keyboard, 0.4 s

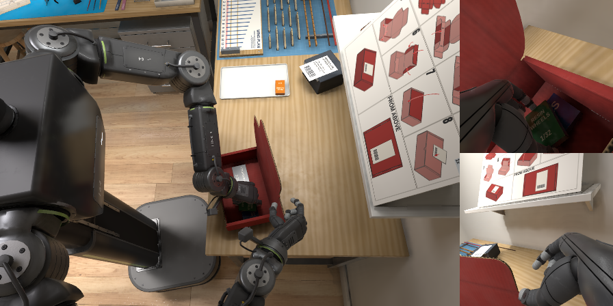R 60 671 182, -10 57 81, 98 -11 19, 19, tips 13 17 104, 13 61 105, 5 37 62, -8 34 56, -18 33 50. L -33 897 248, 0 100 -1, -100 0 6, 39, tips 12 -3 104, 12 -71 105, 5 -38 52, -8 -35 47, -18 -35 43. Base. Camera 1723, -9 90 43, 99 10 0

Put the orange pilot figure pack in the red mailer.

L> a5 r70 w25 x1 thumb 0 -1 0 index 0 -2 0 middle 0 1 4 ring 0 1 3
